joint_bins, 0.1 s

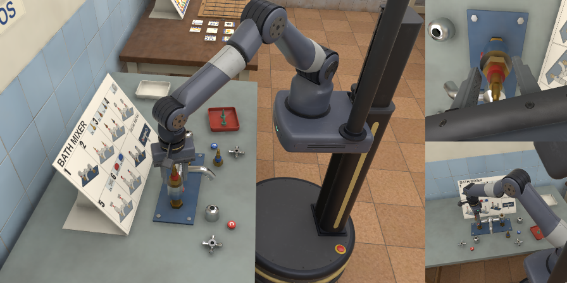R joints -40 57 55 0 68 -64, 513 379 950, 0 0 -100, 97 24 0, 45. Torso joints 549. Base. Camera 430 1111 1732, -2 -75 -66, -100 1 2

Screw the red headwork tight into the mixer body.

128 127 129 128 127 84 105 128 128 128 128
